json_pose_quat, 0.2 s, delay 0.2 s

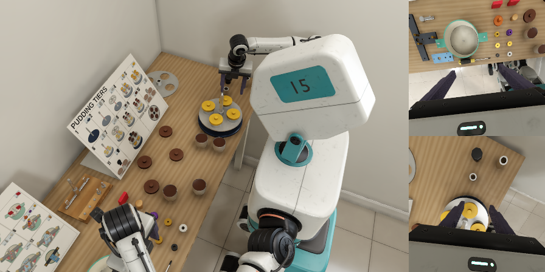R 376 -433 116, 5 -9 -99, -97 -25 -3, 73. L 346 379 262, 0 0 -100, 0 -100 0, 128. Base. Camera 110 541 1123, 22 -55 -80, -92 -38 1
{"right": {"position": [0.376, -0.433, 0.116], "rotation": [0.018, 0.790, -0.611, 0.048], "gripper": 0.073}, "left": {"position": [0.346, 0.379, 0.262], "rotation": [0.000, 1.000, 0.000, 0.000], "gripper": 0.128}, "base": [0.000, 0.000, 0.000]}

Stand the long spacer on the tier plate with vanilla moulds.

{"right": {"position": [0.368, -0.486, 0.109], "rotation": [0.039, 0.856, -0.505, 0.100], "gripper": 0.047}, "left": {"position": [0.346, 0.379, 0.261]}}
